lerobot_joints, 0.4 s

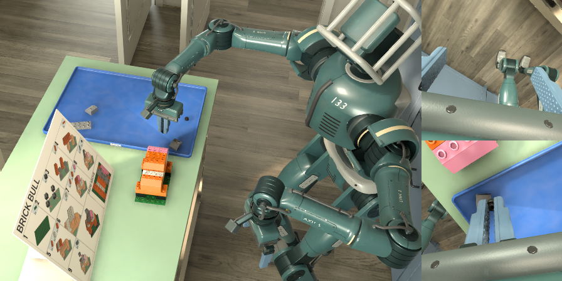R joints 86 33 -86 76 -94 92 -8, 553 -195 124, 0 -1 -100, 78 -63 1, 8. L joints 109 64 -98 103 100 -97 39, 441 329 220, 0 0 -100, 0 -100 0, 110. Torso joints 365. Base. Camera 825 927 1335, -25 -63 -74, -96 29 8
{"right_j1.pos": 86.5, "right_j2.pos": 33.2, "right_j3.pos": -85.9, "right_j4.pos": 76.4, "right_j5.pos": -94.0, "right_j6.pos": 91.9, "right_j7.pos": -8.1, "right_grip.pos": 8, "left_j1.pos": 109.2, "left_j2.pos": 64.0, "left_j3.pos": -98.3, "left_j4.pos": 102.5, "left_j5.pos": 100.2, "left_j6.pos": -97.0, "left_j7.pos": 38.6, "left_grip.pos": 100, "t1.pos": 365.3, "forward.pos": 0.0, "left.pos": 0.0, "turn_left.pos": 0.0}

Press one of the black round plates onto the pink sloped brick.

{"right_j1.pos": 88.3, "right_j2.pos": 22.1, "right_j3.pos": -85.7, "right_j4.pos": 69.1, "right_j5.pos": -93.5, "right_j6.pos": 93.3, "right_j7.pos": -19.0, "right_grip.pos": 0, "left_j1.pos": 109.2, "left_j2.pos": 64.0, "left_j3.pos": -98.3, "left_j4.pos": 102.5, "left_j5.pos": 100.2, "left_j6.pos": -97.0, "left_j7.pos": 38.6, "left_grip.pos": 100, "t1.pos": 365.3, "forward.pos": 0.1, "left.pos": 0.0, "turn_left.pos": 0.0}
